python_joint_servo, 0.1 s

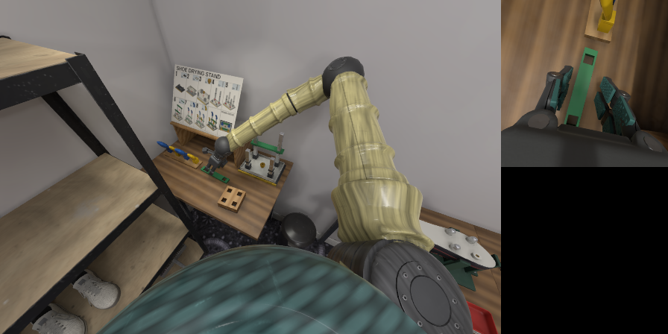R joints 107 36 46 110 63 33 56, 764 -99 68, 39 26 -88, 56 -83 0, 50. Torso joints 707. Base. Head -25 48. Camera 122 -33 754, 61 -28 -74, -41 -91 0
arm.servo_j([1.860, 0.628, 0.801, 1.922, 1.096, 0.580, 0.978])
arm.gripper.move(0.050)
torso.move(0.707)
base.move(0.000, 0.000, 0.000)
head.move(-0.428, 0.839)

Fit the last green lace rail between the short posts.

arm.servo_j([1.830, 0.619, 0.804, 1.901, 1.068, 0.574, 0.996])
head.move(-0.426, 0.839)
